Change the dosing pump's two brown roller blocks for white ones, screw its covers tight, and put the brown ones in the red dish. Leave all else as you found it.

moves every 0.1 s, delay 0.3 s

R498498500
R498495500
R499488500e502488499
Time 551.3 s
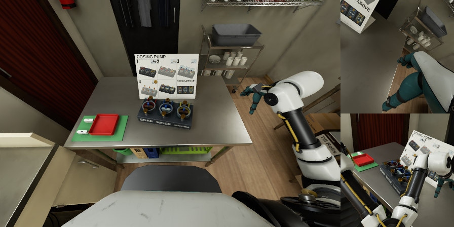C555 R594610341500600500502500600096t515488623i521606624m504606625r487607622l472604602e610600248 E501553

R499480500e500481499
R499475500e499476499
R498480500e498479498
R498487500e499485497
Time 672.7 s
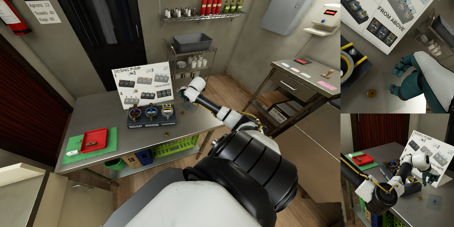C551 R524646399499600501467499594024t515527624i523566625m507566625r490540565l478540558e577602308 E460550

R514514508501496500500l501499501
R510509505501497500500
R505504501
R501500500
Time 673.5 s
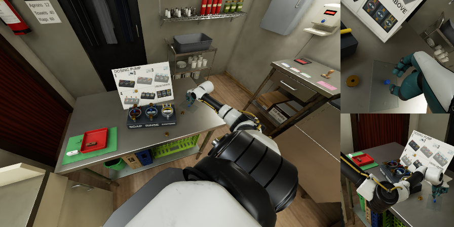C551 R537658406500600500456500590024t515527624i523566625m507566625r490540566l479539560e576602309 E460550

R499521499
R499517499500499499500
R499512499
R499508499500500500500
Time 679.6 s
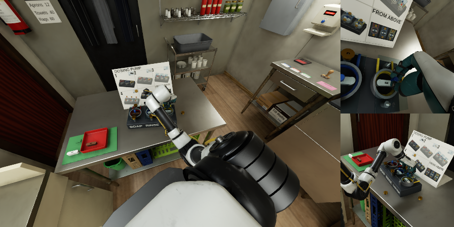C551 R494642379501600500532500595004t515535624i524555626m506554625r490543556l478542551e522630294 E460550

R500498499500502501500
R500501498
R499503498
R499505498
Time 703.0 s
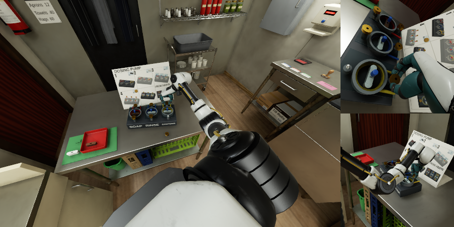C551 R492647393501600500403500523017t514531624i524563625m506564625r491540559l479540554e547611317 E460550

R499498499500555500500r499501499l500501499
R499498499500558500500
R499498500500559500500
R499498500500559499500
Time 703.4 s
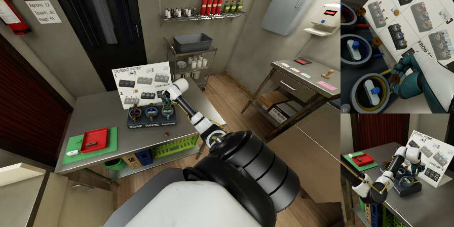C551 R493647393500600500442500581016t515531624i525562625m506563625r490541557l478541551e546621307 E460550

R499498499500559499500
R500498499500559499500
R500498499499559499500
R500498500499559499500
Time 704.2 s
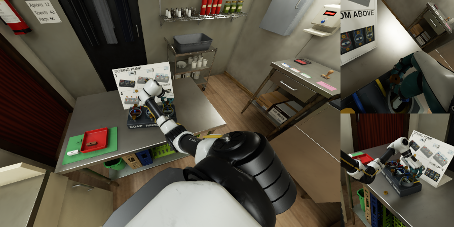C551 R493648393499600501586500551016t514530624i525562625m506563625r490542556l478542551e505617309 E460550

R501497498499517500500
Rt507526490i496487495m500489495r500501499
hold
Rt507525490
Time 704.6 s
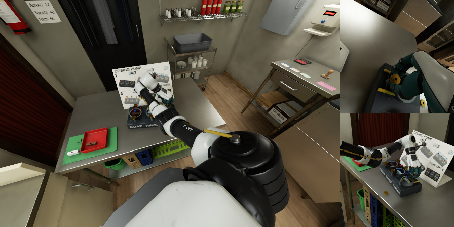C551 R493648393500600501599500490016t513531624i525562625m506563625r490542556l478542551e496601320 E460550

R500497498t502513496i499493498m500495498
Rt499500500i501500500m500501500r500499500
R500498498499488500500t499498500i501502500m500503500
R500498498499471500500t499496500i501504500m500505500
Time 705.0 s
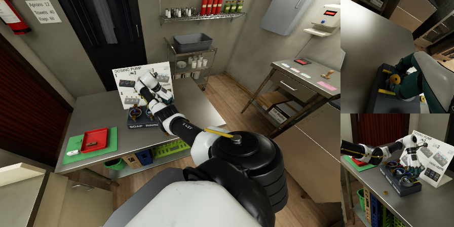C551 R493648393500600501599500486017t515530624i523562625m505563625r490543556l478542551e496600320 E460550

R500498497499458500500t500494500i500507500m500507500r500499502l500499502
R500498497500450500500t501494500m501505500r500499506l500499503
R500499498500444500500t501496500i499504500r500499505l501498506
R500499498500442499500t501499500m501500500l500499504
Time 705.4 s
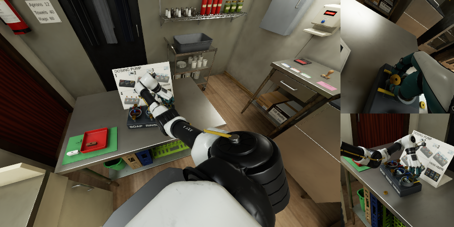C551 R493647393500600501600500504023t514527624i525564625m505566625r490542556l478542551e498605317 E460550

R500498498500441499500r500500502l500500503
R500498499500442500500t500501500r500500502l500500502
R500498499500442501500
R499498499500442501500r500500502
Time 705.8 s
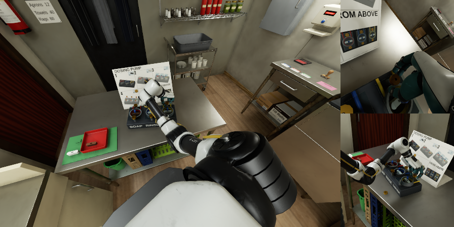C551 R493648393500600500570500572033t514522624i524570625m506571625r490541561l478540556e510621305 E460550

R499498499500441500500r500500502l501500501
R499498499500442500500r500500502
R499498499499444501500r500500502
R500498499499446501500l500499501
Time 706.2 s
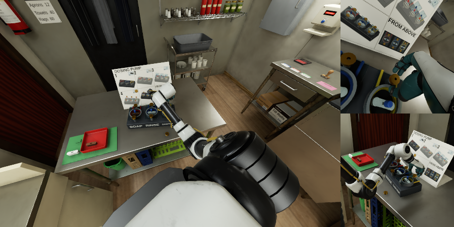C551 R493648393501600500494500600032t515523624i524570625m506570625r490541563l478540558e531626302 E460550

R500497499499449501500
R500497499499451501500
R499497500499452501500
R499497500499452501500
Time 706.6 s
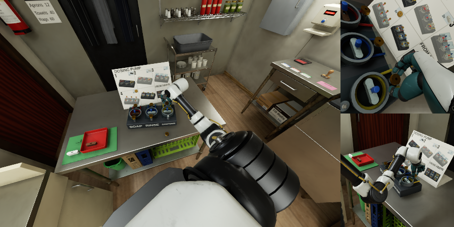C551 R492648393502600501424501565032t515523624i524570625m506570625r490540566l479540559e548618310 E460550

R499497499499454501500
R499498499499456500500
R499497498499464500500
R499496497499479500500
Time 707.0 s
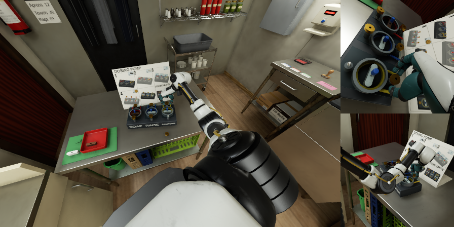C551 R493648393501600501400501502032t515523624i524570625m506570625r490540566l478539559e543609321 E460550

hold
hold
hold
Rt500509500i500491500m500491500
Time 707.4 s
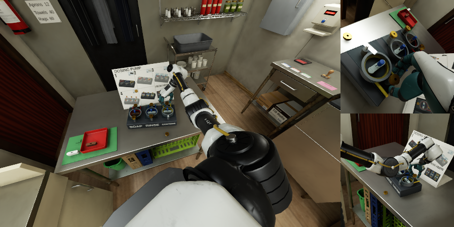C551 R493648392500600500411500454032t515523624i524570625m506570625r490540566l478539559e529599329 E460550

Rt501505499i500498500m500499500
Rt500502500i500498500m500499500
Rt500499500i500495500m500495500
Rt500498500i500495500m500496500
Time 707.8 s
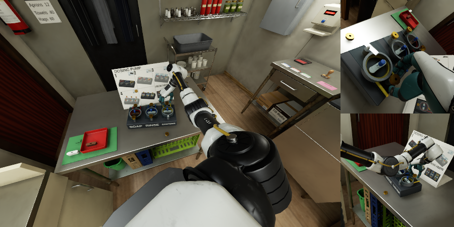C551 R493647393500600500411500454029t515524624i524569625m506569625r490540566l478539559e528599329 E460550

Rt500499500i500495500m500495500
Rt501505499i499497499m500499499
Rt502517496i498492497m499494497r500500498l501500498
Rt503526491i498487495m499489495r500500497
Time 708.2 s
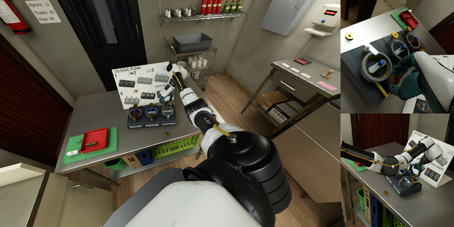C551 R492647393500600500411500454022t515526624i524564626m506564625r490540566l478539559e528599329 E460550

Rt503527491i498486495m499488495l501500497
R500498498501506500500t503526491i498485495r500500497
R500498499501522500500r500500497l501500497
R501498498500535500500
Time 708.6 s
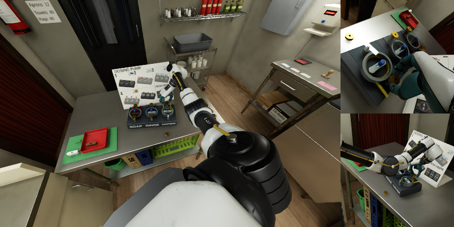C551 R493648392500600500411500454018t515530624i524563625m506562624r490540564l479539558e528599329 E460550

R501498498500542500500i497485495r500500497l500500498
R500499498500546500500l500500498
R500498498501549501500
R500498498501549501500r500501497l500501498
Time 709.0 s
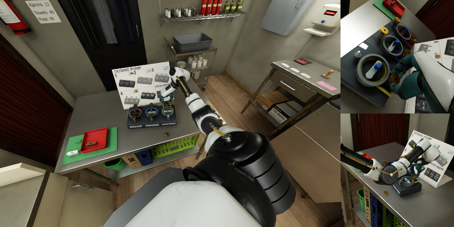C551 R493647393501600500401501486017t514530624i524563625m505562624r490540561l480539555e537605325 E460550

R499499498501549500500
R499499499500551500500
R499498499500554500500
R500499499501557500500r499501499l500501499
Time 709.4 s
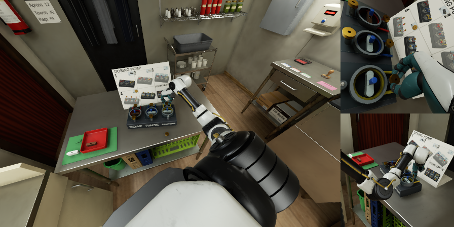C551 R493647393500600500414500551017t513530624i524563625m505562624r490541558l479540552e550614314 E460550

R500499499501559500500
R500498499500559499500
R499498499500559499500t505525490i498484494r500502499l500501500
R499498499500559499500
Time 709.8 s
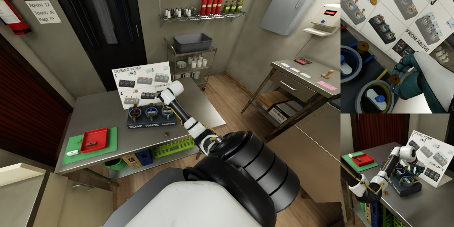C551 R493647393499600500475499597017t514530624i524563625m505562624r490541557l478541551e540624304 E460550

R499498499500559499500
R499498499500559499500
R499498499500560499500
R499498499500556499500
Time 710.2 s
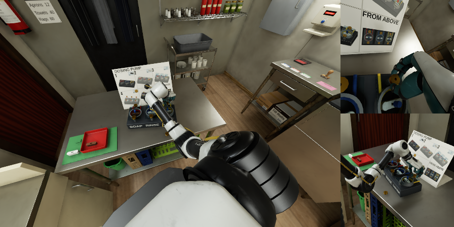C551 R493648393499600500554500584017t514530624i525562625m505561624r490543556l478542551e518625303 E460550

R499497499499550499500
R500497499499543500500
R500497498500528500500
R500497498500512500500t507526491
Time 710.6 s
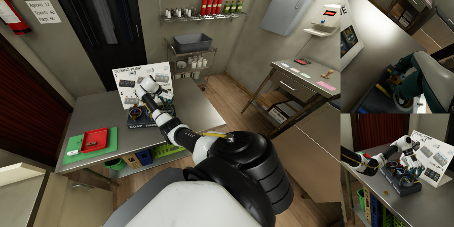C551 R493648393500600501598500519017t513530624i525562625m505561624r490543556l478542551e501612313 E460550

hold
Rt507524492i497486495m500491496
Rt505519494i497489496m500493497
Rt502508498i499496499m500497499
